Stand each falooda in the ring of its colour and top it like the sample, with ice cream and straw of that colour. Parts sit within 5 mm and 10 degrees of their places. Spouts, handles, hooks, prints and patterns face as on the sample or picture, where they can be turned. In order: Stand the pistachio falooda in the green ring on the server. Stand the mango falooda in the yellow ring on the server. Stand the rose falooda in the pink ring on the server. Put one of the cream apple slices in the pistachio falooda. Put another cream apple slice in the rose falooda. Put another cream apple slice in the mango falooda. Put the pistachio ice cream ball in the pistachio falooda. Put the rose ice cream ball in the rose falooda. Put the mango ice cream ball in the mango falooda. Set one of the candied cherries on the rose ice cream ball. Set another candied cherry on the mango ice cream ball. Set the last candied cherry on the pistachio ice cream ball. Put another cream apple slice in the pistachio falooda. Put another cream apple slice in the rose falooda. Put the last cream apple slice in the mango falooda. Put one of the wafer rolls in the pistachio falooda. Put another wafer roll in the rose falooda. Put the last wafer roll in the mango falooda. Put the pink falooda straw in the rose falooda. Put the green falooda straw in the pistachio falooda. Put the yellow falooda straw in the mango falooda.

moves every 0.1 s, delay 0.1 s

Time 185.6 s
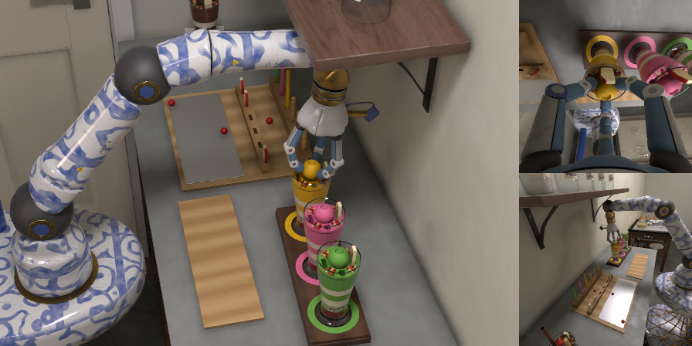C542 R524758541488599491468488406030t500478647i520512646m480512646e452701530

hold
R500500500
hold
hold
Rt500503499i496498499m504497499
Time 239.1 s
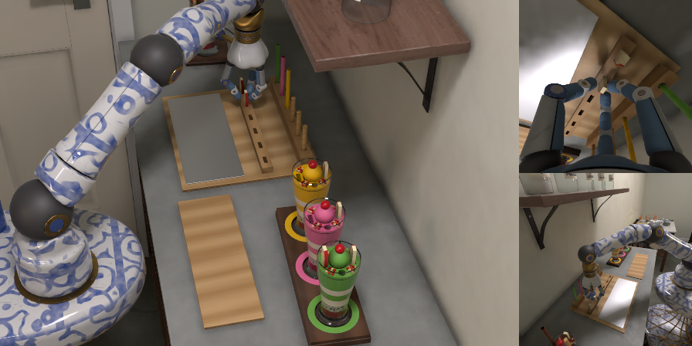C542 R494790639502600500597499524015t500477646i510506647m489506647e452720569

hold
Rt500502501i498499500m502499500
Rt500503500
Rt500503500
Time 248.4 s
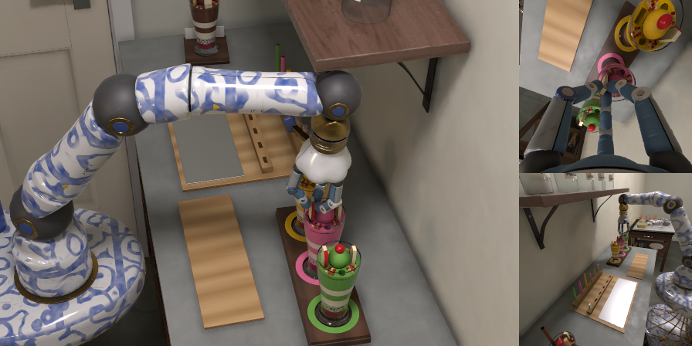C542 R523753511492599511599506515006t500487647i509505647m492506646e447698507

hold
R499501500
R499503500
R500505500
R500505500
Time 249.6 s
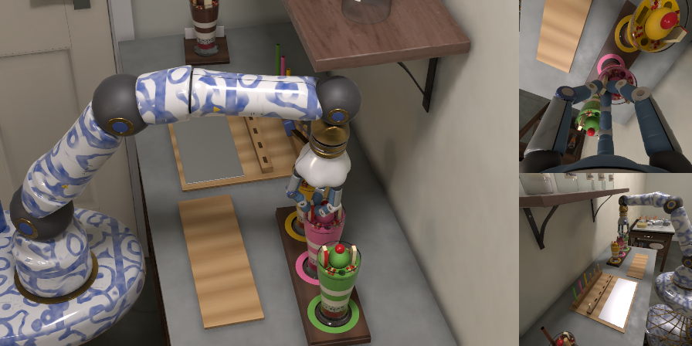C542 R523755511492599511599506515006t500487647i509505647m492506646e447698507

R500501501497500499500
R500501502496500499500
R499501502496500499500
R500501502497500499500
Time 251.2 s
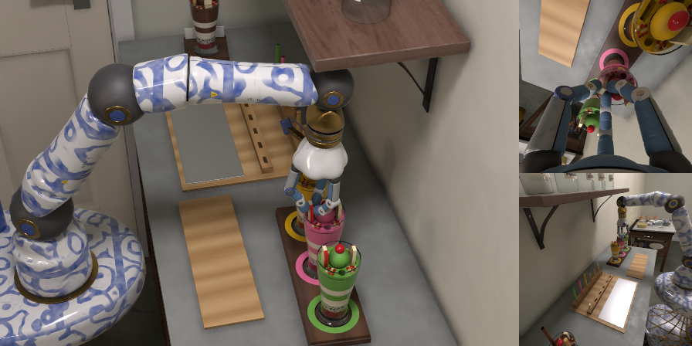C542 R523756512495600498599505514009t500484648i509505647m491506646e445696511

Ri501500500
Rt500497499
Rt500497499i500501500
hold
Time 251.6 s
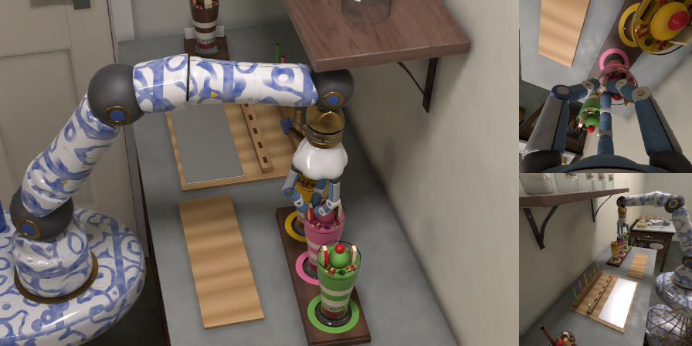C542 R523757512495600498599505514012t500481647i510505647m490506647e445696511

Rt500497500m500499500
hold
Rt500498500
hold
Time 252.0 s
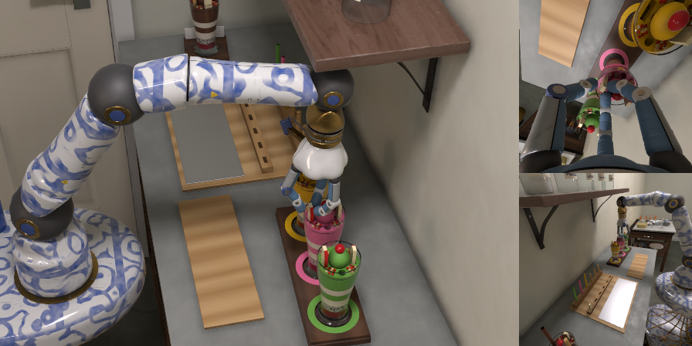C542 R523756512495600498599505514014t500478647i510506647m490506647e445696511

hold
R500497500505500501500
R500493499510500502500
R500490498514500503500
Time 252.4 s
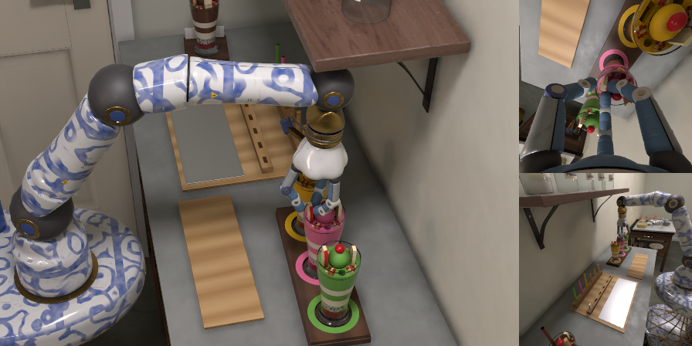C542 R523756513494600501599506514015t500477647i510506647m490506647e445696511

R500488501516500504500
R497488510517500504500
R492490520516500503500
R487493533512500502500
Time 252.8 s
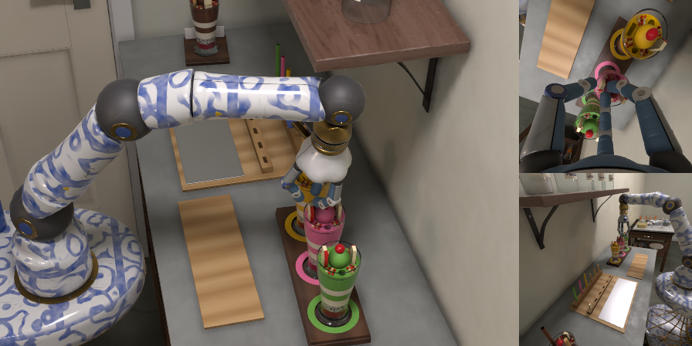C542 R522751515489597524598507516015t500477647i510506647m490506646e448699505

R483497544508499502500
R481501551504499501500
R479504553501500499500
R478507555499500499500
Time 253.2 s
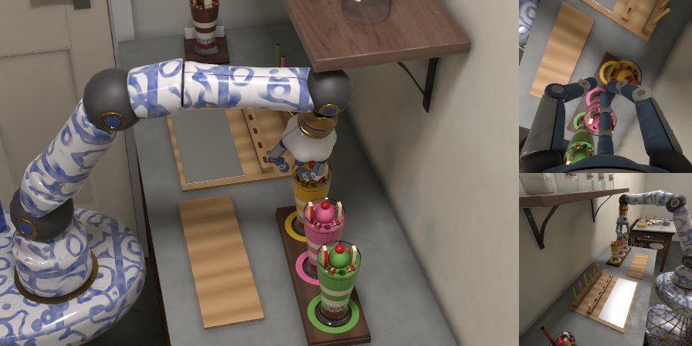C542 R516750533487593536598507518015t500477647i510506647m490506647e442695509

R479510556498499498500
R480515556497499498500
R480518555497499498500
R482519555496499498500
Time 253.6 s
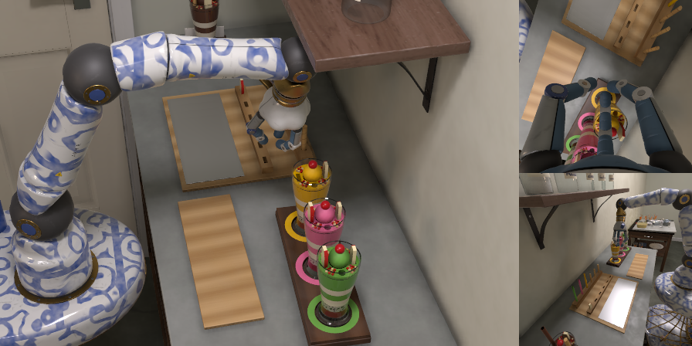C542 R507755558489594533598505518015t500477647i510506647m490506647e435690517

R485518555495499498500
R488514557494499497500
R491509560493499496500e516509521
R493507561493499497500e521513526
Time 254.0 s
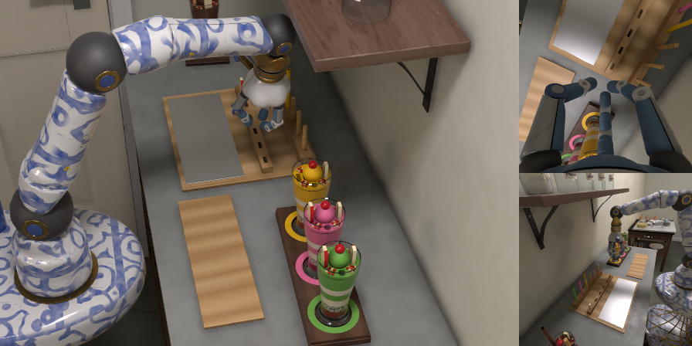C542 R500763582492597525598503519015t500477647i510506647m490506647e436691526

R495508560495500497500e521516532
R494511560496499497500
R493514559497499498500
R494517558498499498500
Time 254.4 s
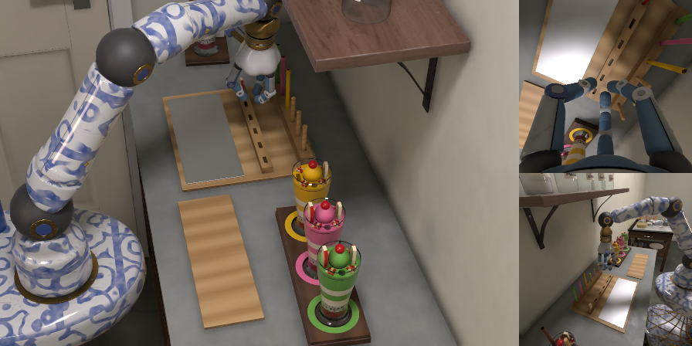C542 R497767609495599515598501521015t500477647i510506647m490506646e445698539

R494520558499499498500
R493521556
R493522554500500499500
R495520546499500498500
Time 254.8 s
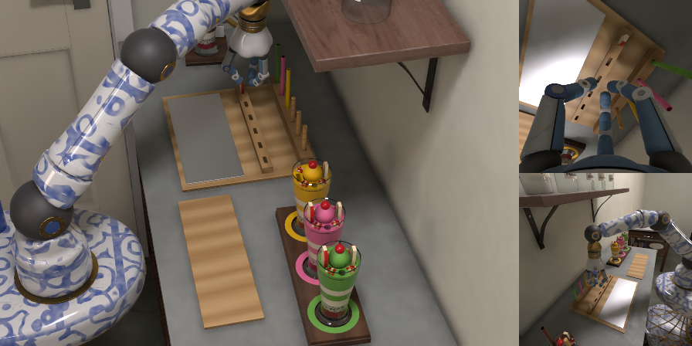C542 R494775635497599513598500522015t500477647i510506647m490506646e451711559

R496518537
R498514522500500499500
R499511509
R499507503500500500500
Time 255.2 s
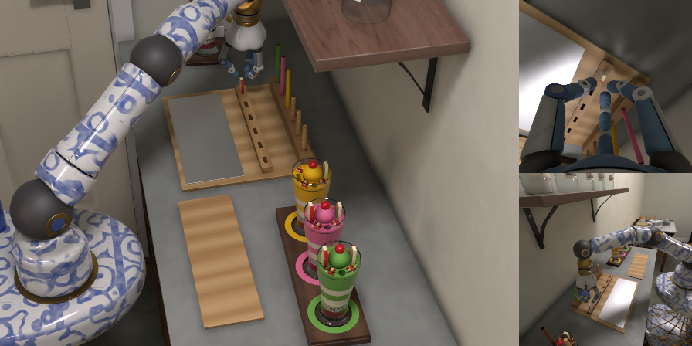C542 R492783651499599511598499522015t500477647i510506647m490506646e451725574

R500503501
hold
hold
hold
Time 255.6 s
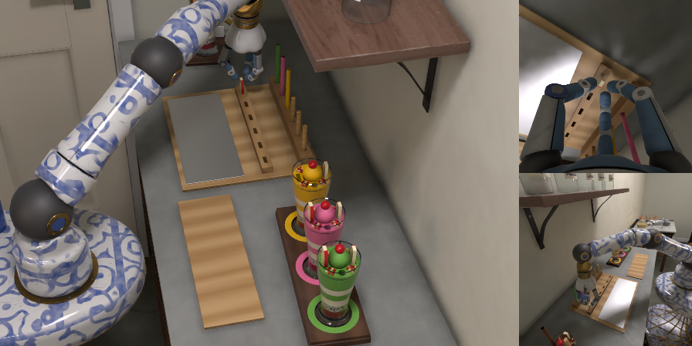C542 R492785652499599511598499522015t500477647i510506647m490506646e451726575

hold
R500505499500499499500
R499511499500498499500
R498512499500498500500
R499509499
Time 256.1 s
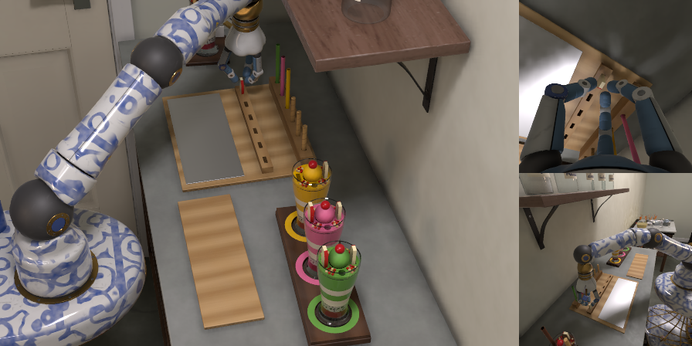C542 R492788652499599511597498523015t500477647i510506647m490506646e451725574

R500504500
R500501500
R499500500
hold
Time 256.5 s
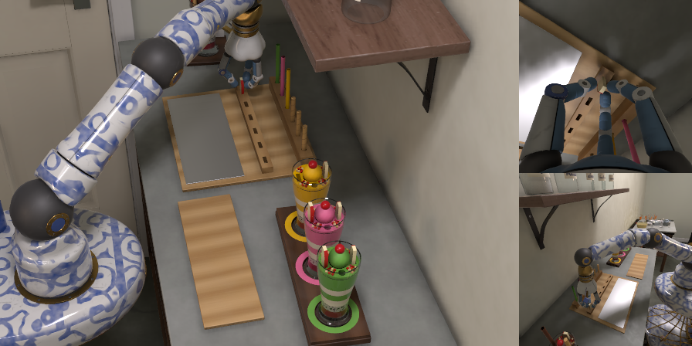C542 R492790651499599511597498524015t500477647i510506647m490506646e452725574

Rt500502501i499499500m502499500
Rt500503500
Rt500503500
Rt500503500
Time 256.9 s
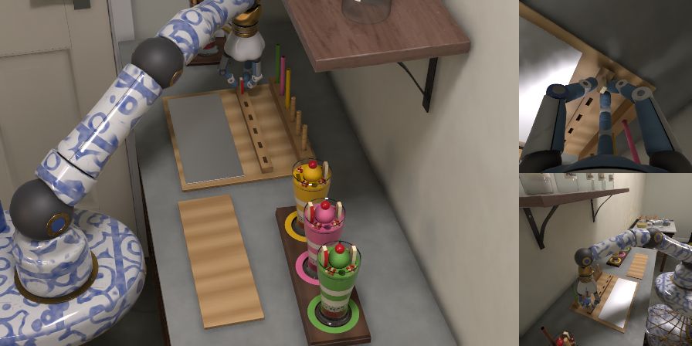C542 R491790651499599511597498524012t500478647i509505647m491505647e452725574

Rt500503500
Rt500503500
Rt500504500
Rt500504499
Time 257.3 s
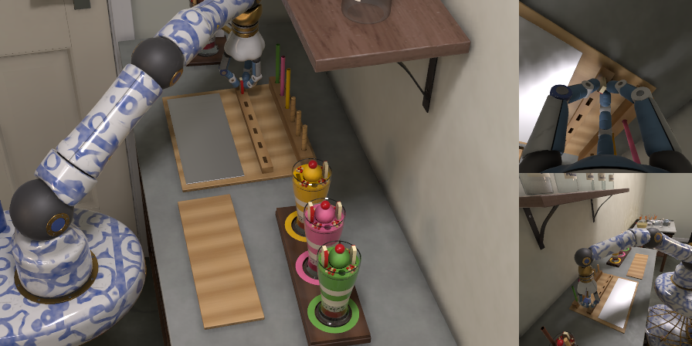C542 R491790651499599511597498524009t500482647i509505647m492505646e452725574

Rt500505499
Rt500505499
Ri499500500
Rm499500500
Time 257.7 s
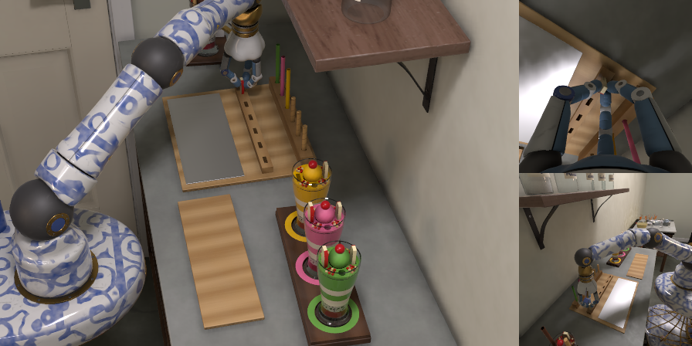C542 R491790651499599511597498524007t500485647i509505647m492505647e452725574

Rt500502499i499499500m499499500
R500498500i499497499m499498500
R500492500i499496499m499497500
R500485499i499495499m500496500
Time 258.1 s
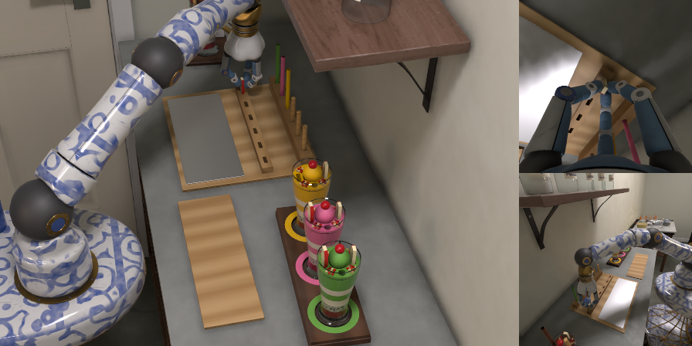C542 R491790651499599511597498524007t500486647i508506647m491506647e452725574

R501484495
R502486489501500500500
R504485478502500501500
R506481466502500501500
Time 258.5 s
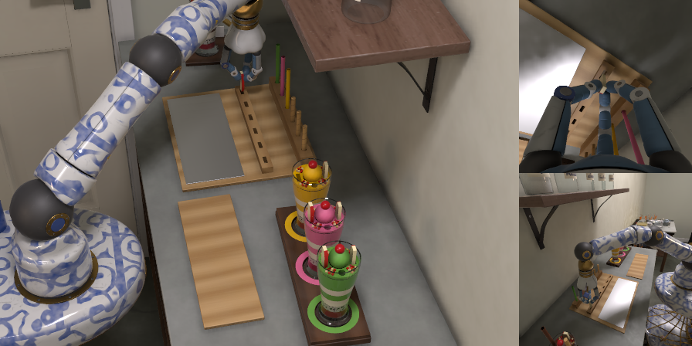C542 R492784649499599511597498524006t500485647i508504647m491504647e451722572

R508477455503501501500
R509476448504501502500e498466451
R510475444504501503500
R511476444505501503500
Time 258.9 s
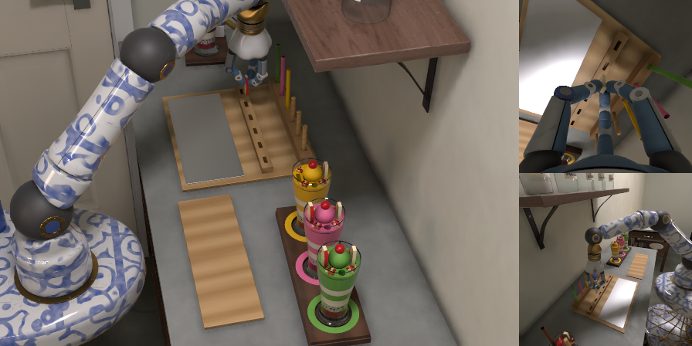C542 R495776634498599515597498523006t500485647i508504647m491504647e450707554

R511477445506501503500
R512477445506501503500
R511473446506501503500
R510471447505501503500
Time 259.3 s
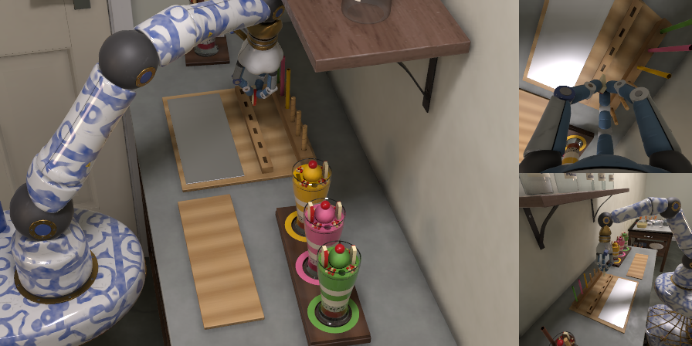C542 R500764607495597525598500521006t500485647i508504647m491504647e444696535

R511474446505500503500
R513479445505500503500
R516484444505501503500
R518489443505501503500
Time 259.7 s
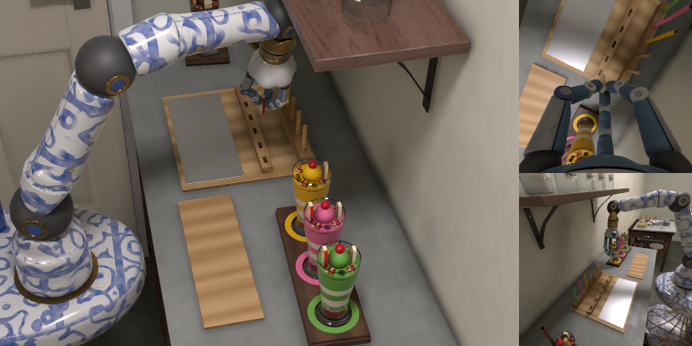C542 R504754586492594532598501520006t500485647i508504647m491504647e438692523

R519493443506501503500
R519495445505501503500
R519496446503501502500e513509477
R519497448502500501500
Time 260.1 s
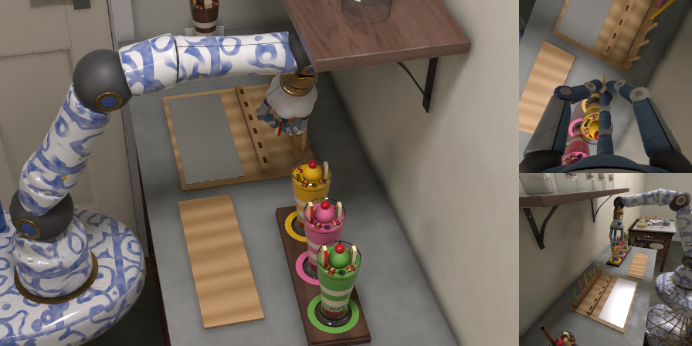C542 R512749558488590542598504518006t500485647i508504647m491504647e440693514

R516498454500500500500
R512500466497500500500
R507502481494500499500
R504504493493500498500
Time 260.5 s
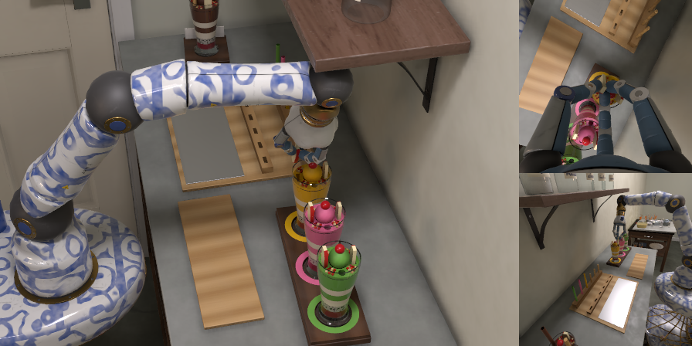C542 R519748539488590542598505518006t500485647i508504647m491504647e445697507

R501503500494500499500
R500502501496501499500
hold
hold
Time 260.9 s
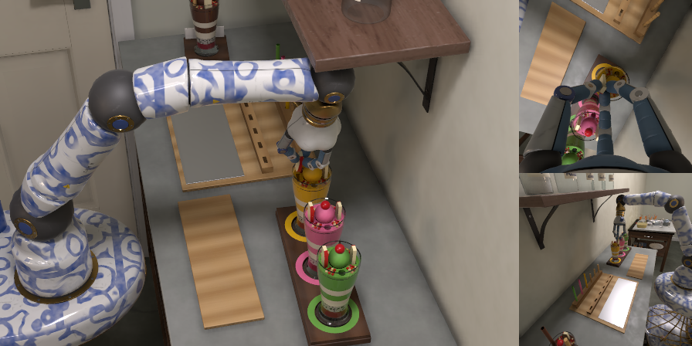C542 R520750537490593534598504517006t500485647i508504647m491504647e445697508

hold
hold
hold
R499501501499500498500
R499502501498500497500
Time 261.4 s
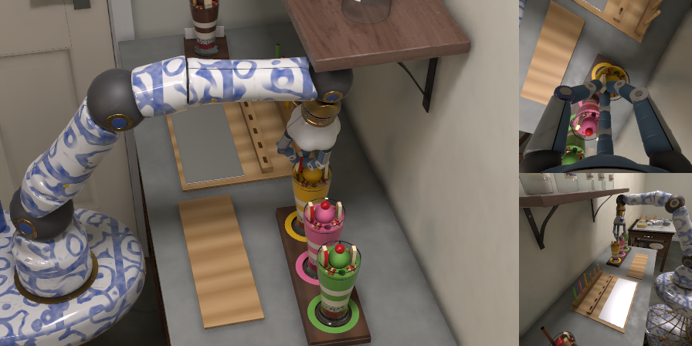C542 R520750537490593534598504517006t500485647i508504647m491504647e445697508

R499502501497501496500
R500503501496501496500
R499502502496501497500
R499502502495501498500
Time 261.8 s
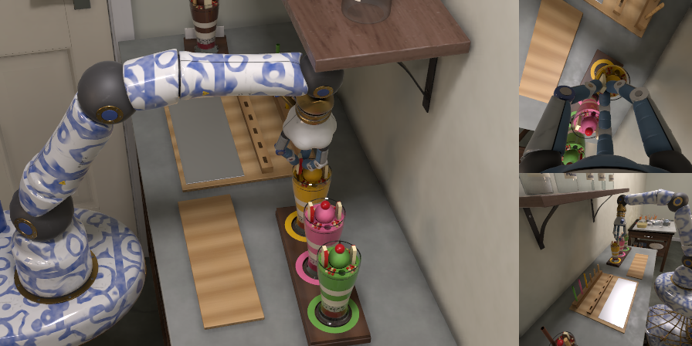C542 R520751537496596529599499516006t500485647i508504647m491504647e441694510

R499503502495500498500
R500503502495500498500
R500502502496500499500
hold
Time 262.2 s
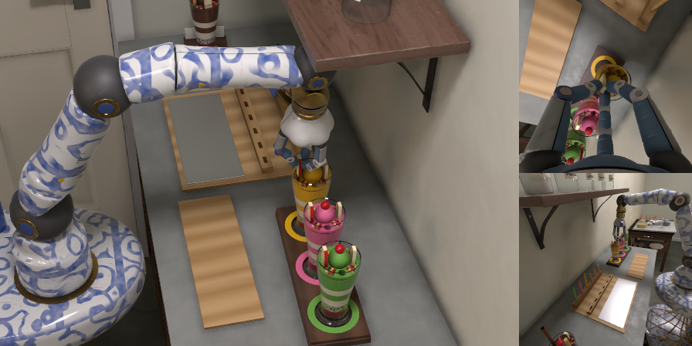C542 R519752538499597522599498516006t500485647i508504647m491504647e440693512

R499500500499500500500
hold
R500500500
hold
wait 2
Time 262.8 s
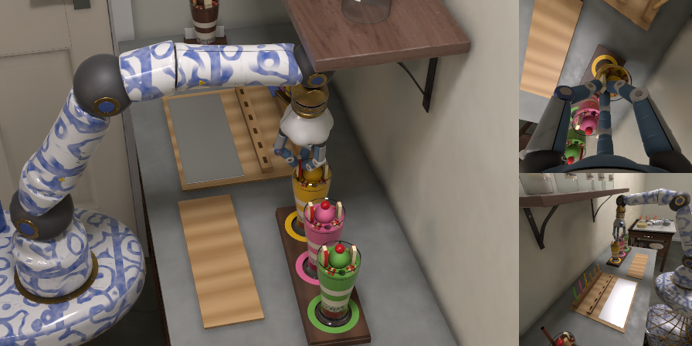C542 R519753538499598521599498516006t500485647i508504647m491504647e439693513

R501501500
R501503500
R501504500
R500504500
R500504500
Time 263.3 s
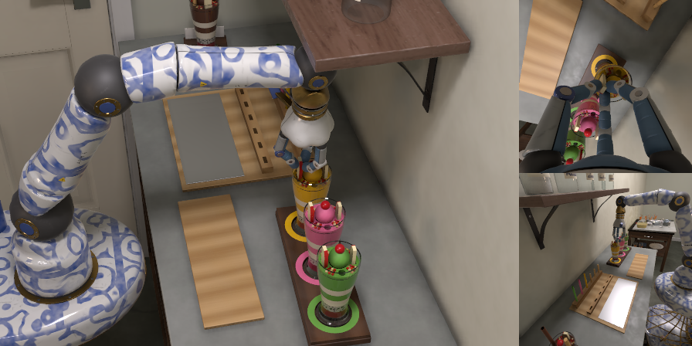C542 R520754538499598521599498516006t500485647i508504647m491504647e440693513

R500503500
R500502500
hold
hold
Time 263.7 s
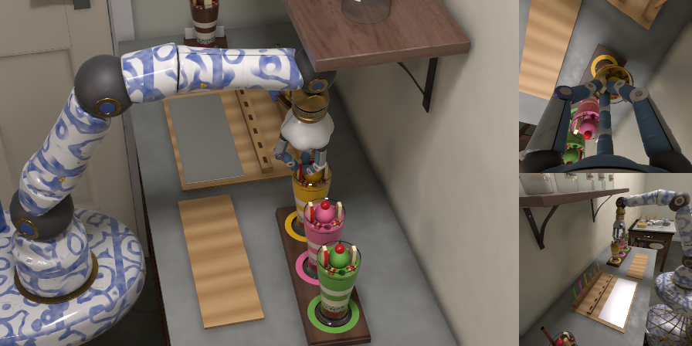C542 R520755538499598521599498516006t500485647i508504647m491504647e440693513

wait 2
R499501500499500500500
R499501501497500499500
R499501502496500499500
R499500502496500499500
R500500502497500499500
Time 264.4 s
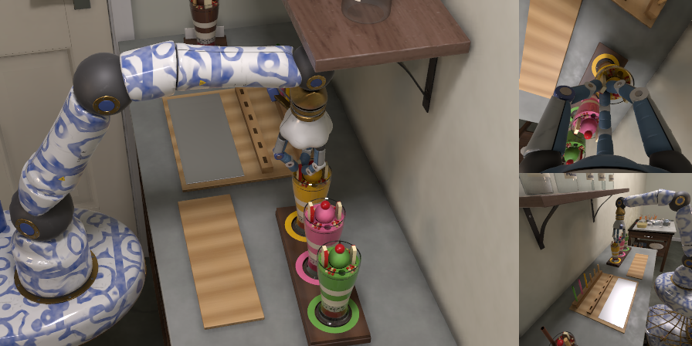C542 R519756538500598517599498516006t500485647i508504647m491504647e439693514

R500501501497500498500
R499501502496500498500
R499500502496500499500
R500501501497500499500
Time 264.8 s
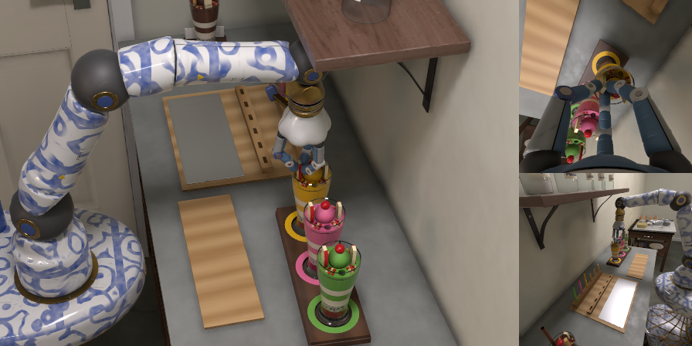C542 R519756539502599512599496516006t500485647i508504647m491504647e438692515

R500501501497500499500
hold
hold
hold
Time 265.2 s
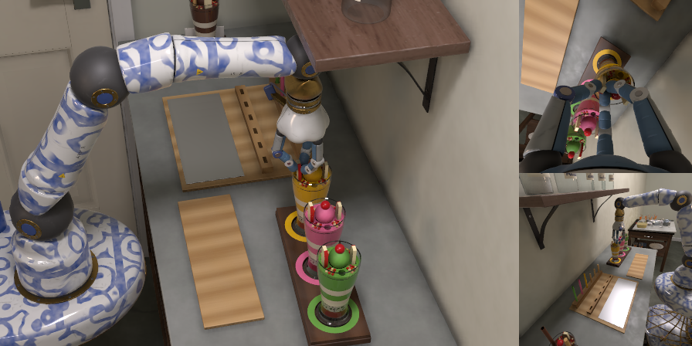C542 R519756539503600508599496516006t500485647i508504647m491504647e438692516

Rt500497499i502501500m499500500
Rm500499500
Rm500499500
Rt500497500i502501500m501500500
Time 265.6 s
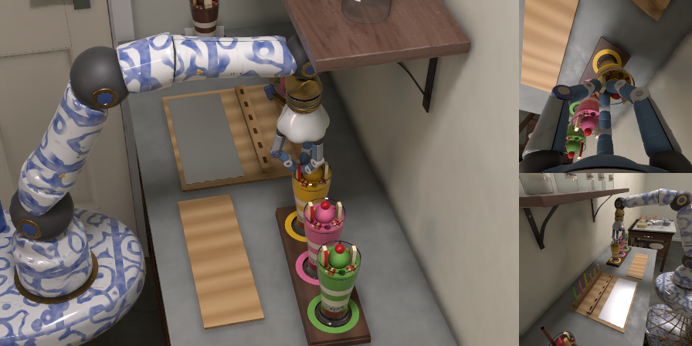C542 R519756539503600508599496516009t500483647i509504647m491504647e438692516

Rt500496500i501500500m500501500
Rt500496500
Rt500496500i500501500m499502500
Rt500498500
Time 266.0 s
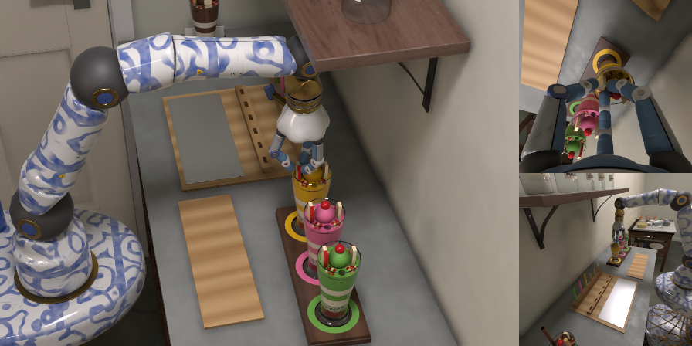C542 R519756539503600508599496516012t500479647i511505647m491504647e438692516

hold
hold
R500495499505500501500t500504500i506504500m492505500
R500491499510500503500m491506499
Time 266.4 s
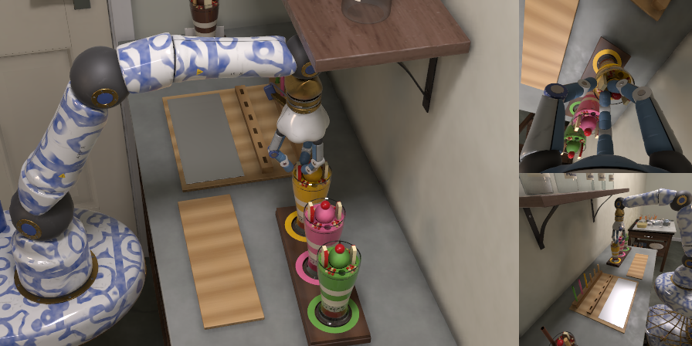C542 R519756539503600508599496516014t500477647i510506647m491505647e438692516

R500488499514500504500m493505499
R501488502517499504500m497502500
R501489508518498504500
R501491517516495503500
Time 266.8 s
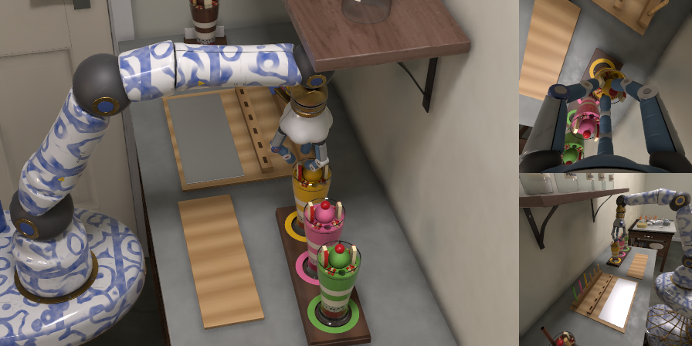C542 R519752540498596527599497516022t500481647i516509647m483510646e440693512

R500495530509488499500m501500500
R500501541501481496500
R500505543496477493500
R501509539493475491500
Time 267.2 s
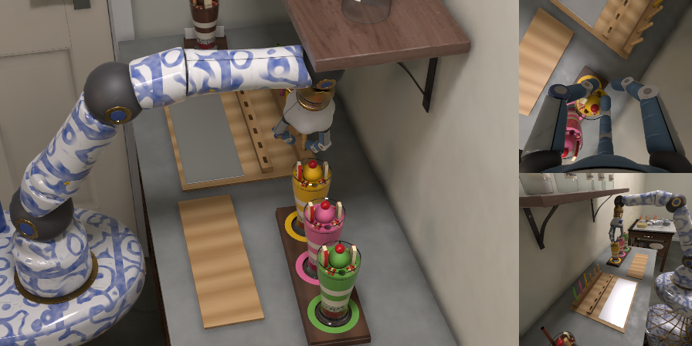C542 R519750553492592539594494533022t500481647i516509647m483510647e445696512

R500509539491474490500
R501510540491474489500
R503509539490474488500
R504507539490474488500
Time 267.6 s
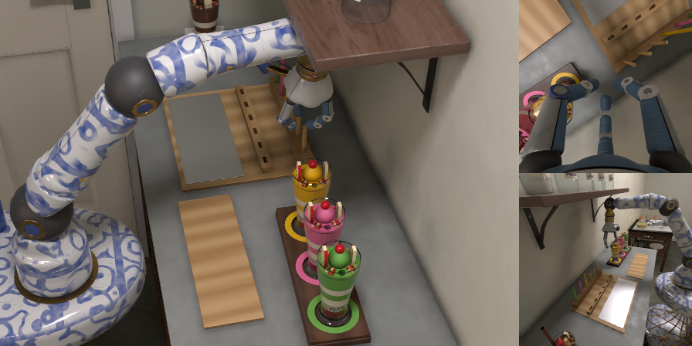C542 R520754570493597524573489567022t500481647i516509647m484510647e450699521

R504506541490474488500
R504506540490474488500
R502508540492473489500
R500512540494473489500
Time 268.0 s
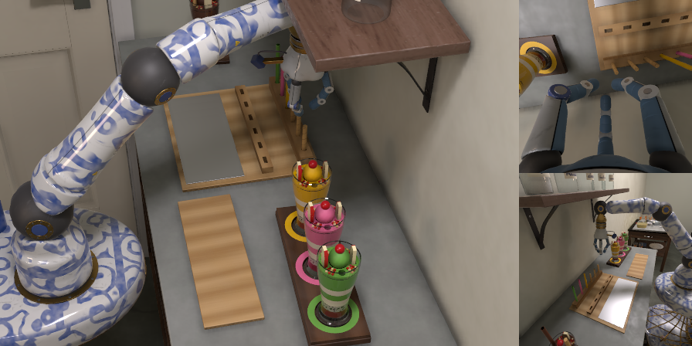C542 R522757587504600507539492592022t500481647i516509647m484510647e455704534

R497520538495476490500
R495527535496480492500
R497529523497488495500e504507509
R499525509497496498500
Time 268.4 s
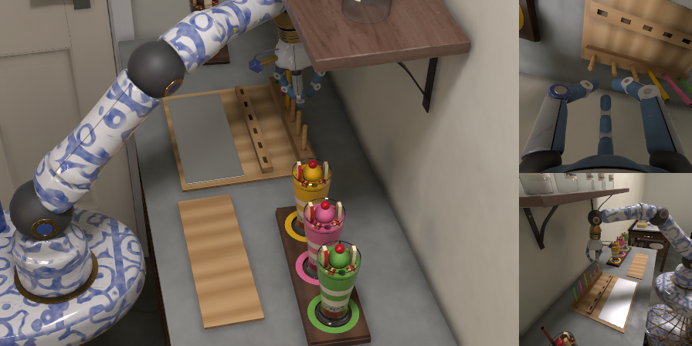C542 R521765604516599502502498600022t500481647i516509647m484510647e456707544

R499514502498499499500
R499506501
hold
hold
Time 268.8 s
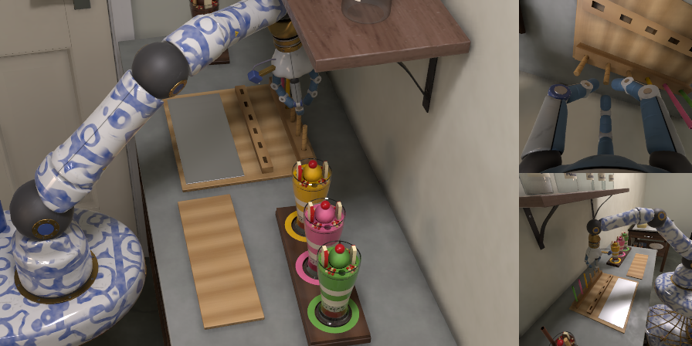C542 R521773607518598499497501600022t500481647i516509647m484510647e457709545

hold
R500506499t500503500i497498500m502498500
R500512499501500500500t500502499i497498499m502498499
R500515500t500505498i493496497m506496497
